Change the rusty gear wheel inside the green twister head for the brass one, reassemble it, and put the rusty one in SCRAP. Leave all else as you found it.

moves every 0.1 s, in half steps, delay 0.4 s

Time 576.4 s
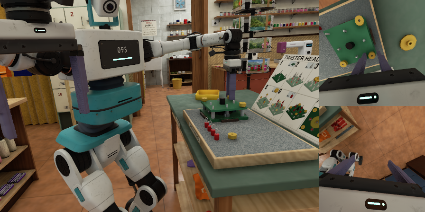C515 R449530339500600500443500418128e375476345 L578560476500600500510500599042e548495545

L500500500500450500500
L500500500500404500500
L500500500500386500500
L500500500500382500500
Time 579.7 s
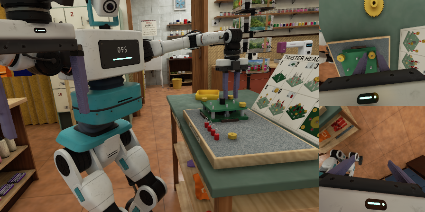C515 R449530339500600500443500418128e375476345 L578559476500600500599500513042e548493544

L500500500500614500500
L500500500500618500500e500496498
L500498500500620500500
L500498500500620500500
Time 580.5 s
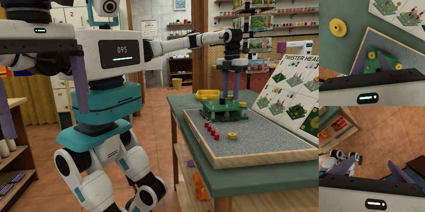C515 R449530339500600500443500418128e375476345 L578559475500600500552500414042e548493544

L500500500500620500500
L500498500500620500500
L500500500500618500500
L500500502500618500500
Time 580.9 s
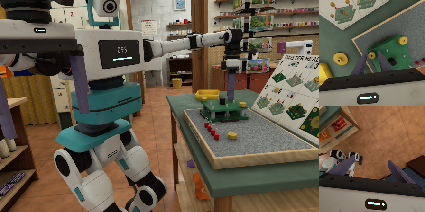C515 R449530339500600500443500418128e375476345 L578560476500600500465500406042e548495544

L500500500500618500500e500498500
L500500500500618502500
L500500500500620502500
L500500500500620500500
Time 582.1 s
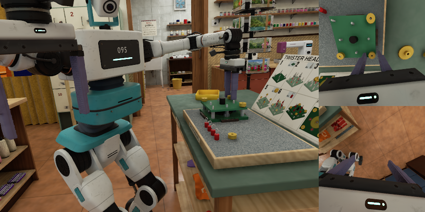C515 R449530339500600500443500418128e375476345 L578559476500600500490500600042e548495545

hold
L500500500500492500500
L500500500500450500500
L500500500500406500500
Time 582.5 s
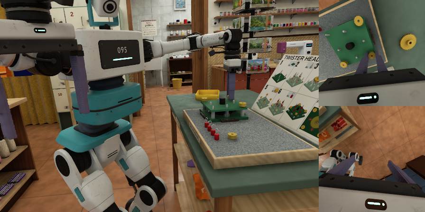C515 R449530339500600500443500418128e375476345 L578559476500600500511500599026e548496545

L500500500500386500500e500492498
L500500500500382500500
L500500500500380500500
L500500500500380500500
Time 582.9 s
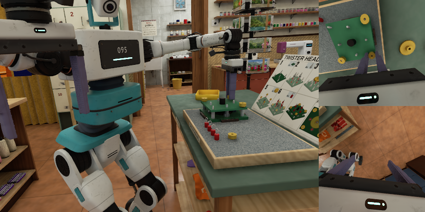C515 R449530339500600500443500418128e375476345 L578559476500600500485500599026e548496545

L500500500500382500500
L500500500500382500500e501492496
L500500500500380500500
L500500500500380500500
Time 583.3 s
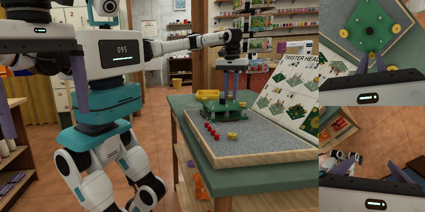C515 R449530339500600500443500418128e375476345 L578559476500600500413500550026e548495545

L500500500500382500500
L500500500500382500500
L500500500500380500500e500494498
L500500500500380500500
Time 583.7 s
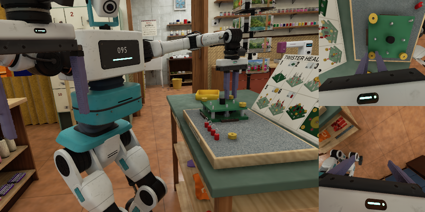C515 R449530339500600500443500418128e375476345 L578559476500600500407500463026e548494544

L500500500500382500500
L500500500500382500500
L500500500500382500500e500494498
L500500500500380500500
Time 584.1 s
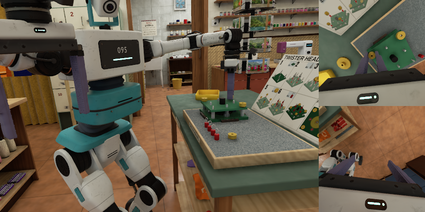C515 R449530339500600500443500418128e375476345 L578559476500600500471500404026e548494544

L500500500500380500500
L500500500500382500500
L500500500500382500500e500496498
L500500500500390500500
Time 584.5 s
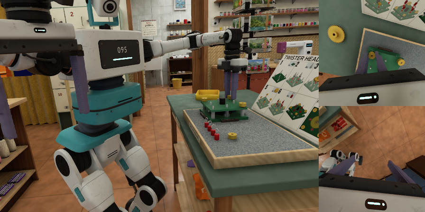C515 R449530339500600500443500418128e375476345 L578559476500600500556500417026e548494544

L500500500500430500500
hold
hold
hold
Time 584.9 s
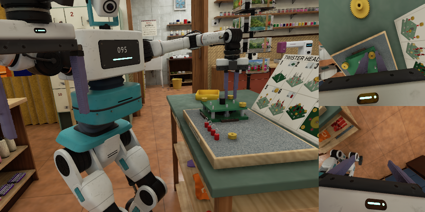C515 R449530339500600500443500418128e375476345 L578559476500600500598500482026e548493545

L500500500500500500516
hold
hold
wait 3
L500500500500526500500
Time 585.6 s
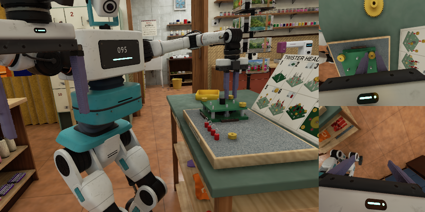C515 R449530339500600500443500418128e375476345 L578559476500600500599500513026e548493545

L500500500500574500500
L500500500500608500500e500496498
L500500500500618500500
L500500500500618500500
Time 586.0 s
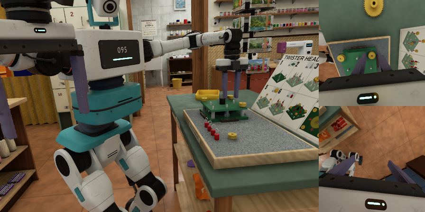C515 R449530339500600500443500418128e375476345 L578559476500600500599500512042e548493545

L500500500500618500500
L500500500500618500500
L500500500500618500500e500500500
L500500500500620500500
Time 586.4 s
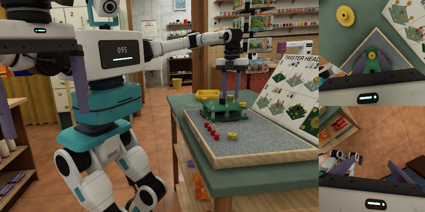C515 R449530339500600500443500418128e375476345 L578559476500600500584500445042e548493544

L500500500500620500500
L500500500500618500500
L500500500500618500500e500500500
L500500500500618500500
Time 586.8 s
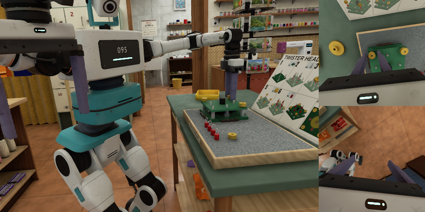C515 R449530339500600500443500418128e375476345 L578559476500600500498500400042e548494544

L500500500500618500500
L500500500500620500500e500500500
L500500500500620502500
L500500500500618502500
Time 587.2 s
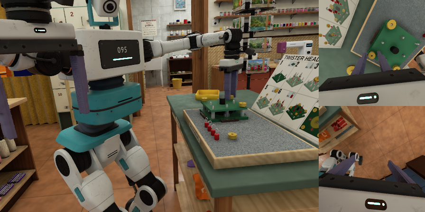C515 R449530339500600500443500418128e375476345 L578559476500600501421501439042e548495544

L500500500500618500500
L500500500500618500500e500496498
L500500500500618500500
L500500500500618500500
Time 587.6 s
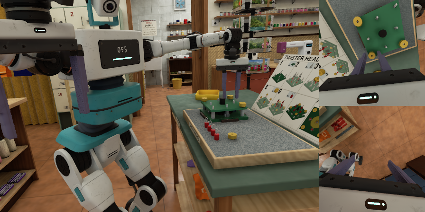C515 R449530339500600500443500418128e375476345 L578559476500600500403500525042e548495544

L500500502500620500500
L500500500500592500460
L500500500500544500460
L500500498502512500460
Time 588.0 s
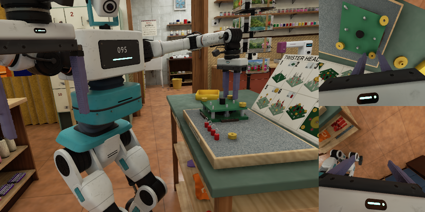C515 R449530339500600500443500418128e375476345 L578559475500600500459500591042e548495544

hold
L500500500500498500473
hold
L500500500500472500500
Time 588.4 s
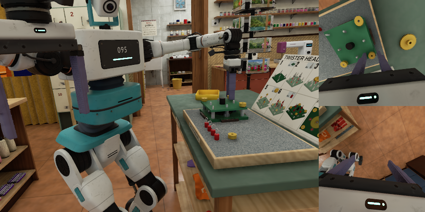C515 R449530339500600500443500418128e375476345 L578559476500600500511500599038e548496545

L500500500500426500500e500494498
L500500500500394500500
L500500500500382500500
L500500500500380500500e497496504
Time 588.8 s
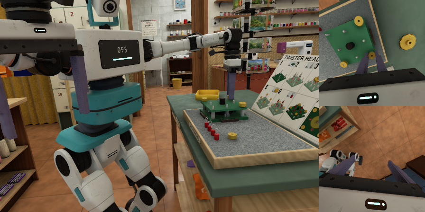C515 R449530339500600500443500418128e375476345 L578559476500600500511500599025e548496544

L500500500500382500500
L500500500500382500500
L500500500500380498500
L500500500500380500500e500492498
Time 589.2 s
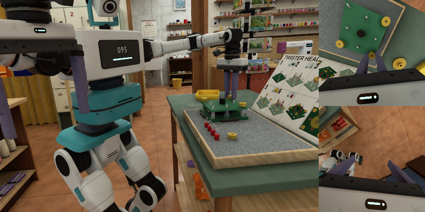C515 R449530339500600500443500418128e375476345 L578559476500600500435500576025e548496544

L500500500500382500500
L500500500500382498500
L500500500500382500500
L500500500500382500500
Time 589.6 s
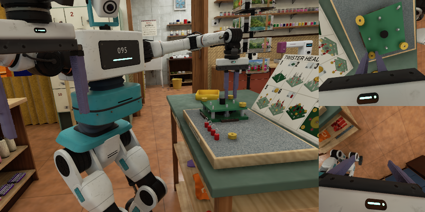C515 R449530339500600500443500418128e375476345 L578559476500600500400500496025e548495544

L500500500500380498500e500496498
L500500500500380500500
L500500500500382500500
L500500500500382500500e500494498
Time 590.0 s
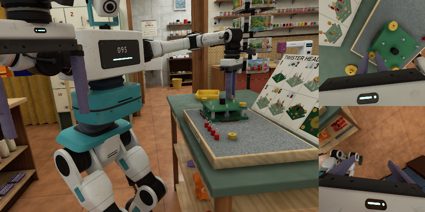C515 R449530339500600500443500418128e375476345 L578559476500600500440500420025e548494544

L500500500500380500500
L500500500500380500500
L500500500500382500500
L500500500500382500500
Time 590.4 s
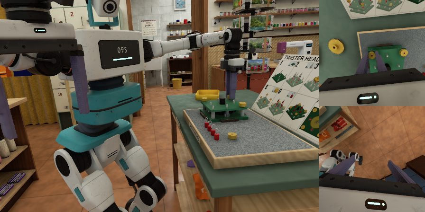C515 R449530339500600500443500418128e375476345 L578559476500600500526500403025e548494545

L500500500500380500500e501492496
L500500500500408500500
L500500500500456500500
hold
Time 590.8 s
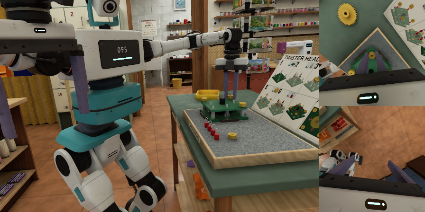C515 R449530339500600500443500418128e375476345 L578559476500600500592500460025e548494545

hold
L500500500500500500517
hold
hold
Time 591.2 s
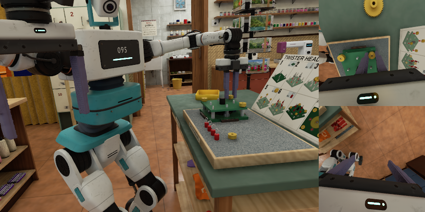C515 R449530339500600500443500418128e375476345 L578559476500600500599500513025e548493545

hold
L500500500500508500500
L500500500500550500500
L500500500500594500500
L500500500500614500500
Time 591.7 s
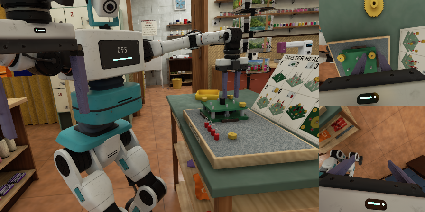C515 R449530339500600500443500418128e375476345 L578559476500600500599500513042e548493545

L500500500500618500500e500496498
L500500500500620500500
L500500500500620500500
L500500500500618500500
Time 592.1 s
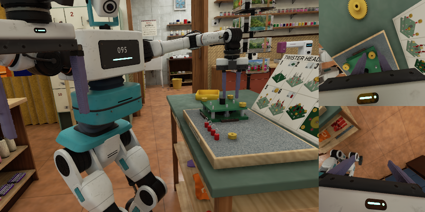C515 R449530339500600500443500418128e375476345 L578559476500600500594500466042e548493545

L500500500500618500500
L500500500500620500500e500498500
L500502500500620500500
L500500500500618500500
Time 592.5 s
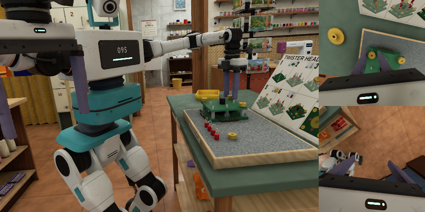C515 R449530339500600500443500418128e375476345 L578559476500600500531500405042e548494544

L500500500500618500500
L500500500500618500500
L500500500500618500500e500500500
L500500500500618500500
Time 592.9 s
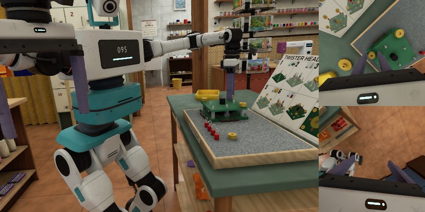C515 R449530339500600500443500418128e375476345 L578559475500600500455500411042e548494544

L500500500500620500500
L500500500500620502500e500496498
L500500500500618502500
L500500500500618500500
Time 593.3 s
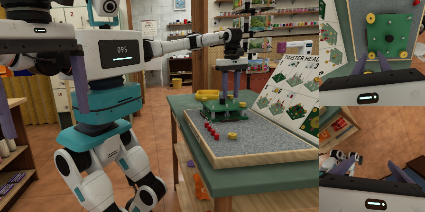C515 R449530339500600500443500418128e375476345 L578559476500600500400500491042e548495544

L500500500500618500500
L502500500500618500500
L500500500500610500460
L500500500500570500460
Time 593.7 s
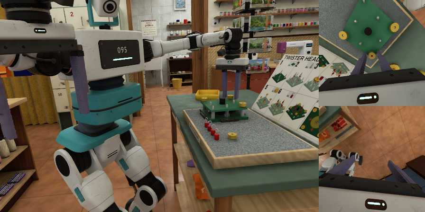C515 R449530339500600500443500418128e375476345 L578559475500600500431500572042e548495544

L500500500500524500460
hold
hold
L500500500500500500473
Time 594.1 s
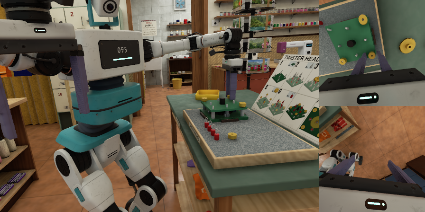C515 R449530339500600500443500418128e375476345 L578559475500600500506500600042e548496544

L500500500500492500500e500494498
L500500500500450500500e500494498
L500500500500406500500
L500500500500386500500
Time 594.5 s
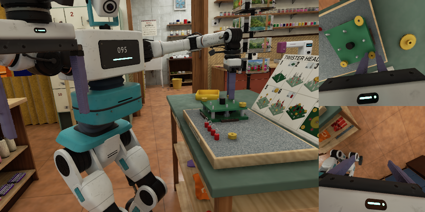C515 R449530339500600500443500418128e375476345 L578559476500600500511500599026e548496544

L500498500500382500500e500494498
L500498500500380500500
L500498500500380500500
L500498500500382500500
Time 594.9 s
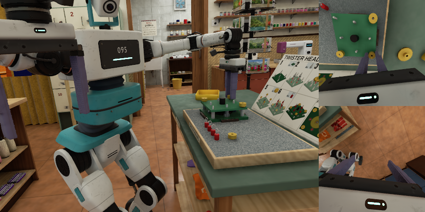C515 R449530339500600500443500418128e375476345 L578559476500600500464500593026e548496544

L500498500500382500500e500494498
L500498500500382500500
L500498500500382500500
L500498500500380500500
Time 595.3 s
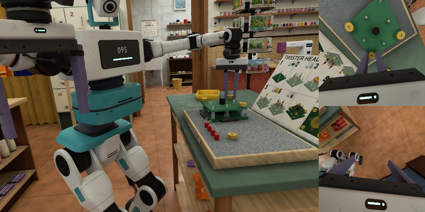C515 R449530339500600500443500418128e375476345 L578559476500600500404500529026e548495545

L500496500500380500500e501490496
L500496500500382500500
L500496500500382500500
L500496500500380500500
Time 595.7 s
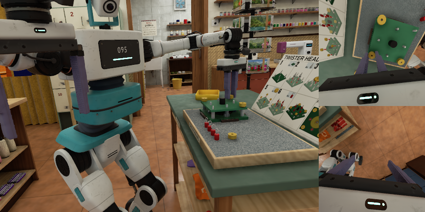C515 R449530339500600500443500418128e375476345 L578559476500600500417500444026e548495545

L500496500500380500500
L500496500500382500500
L500496500500382500500e501490496
L500496500500380500500
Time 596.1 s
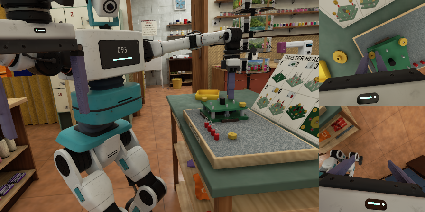C515 R449530339500600500443500418128e375476345 L578559476500600500493500400026e548494545

L500494500500380500500
L500494500500382500500
L500494500500390500500
L500500502500430500500
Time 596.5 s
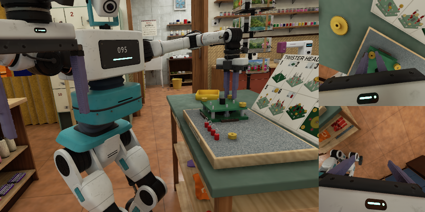C515 R449530339500600500443500418128e375476345 L578559476500600500573500432026e548493544

hold
hold
hold
L500492500
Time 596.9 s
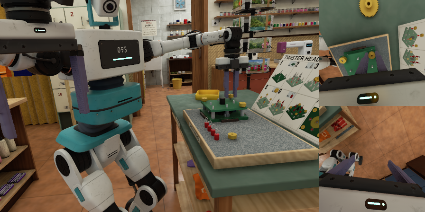C515 R449530339500600500443500418128e375476345 L578558475500600500600500508026e548493545

L500484500
L500476500
L499472496500502500500e501486494
L494468483502518500500e504480486
L489468468502540500500
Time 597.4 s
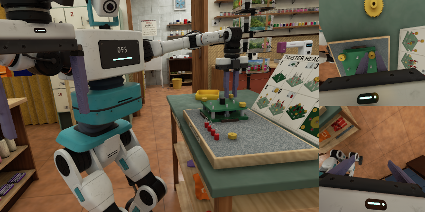C515 R449530339500600500443500418128e375476345 L578558476500600500599500512026e548493545

L481482449500572500500
L478494432500598500500
L473502421500610500500
L472502417500614500500e520490434
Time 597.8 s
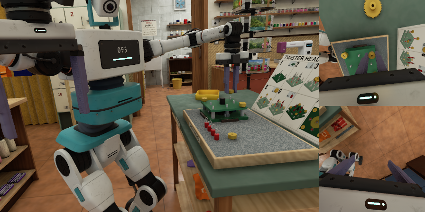C515 R449530339500600500443500418128e375476345 L578552474500600500600500507026e548490543

L469502419500616500500e516488434
L471500419498614500500
L472502417498614502500
L474502417498616502500
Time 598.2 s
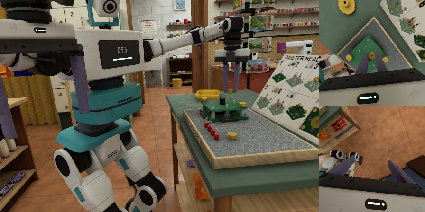C515 R449530339500600500443500418128e375476345 L574549463500600501588500452026e552488532

L472502417500616500500
L471502419498614500500
L471502421498614500500e495498424
L475504426498614500500
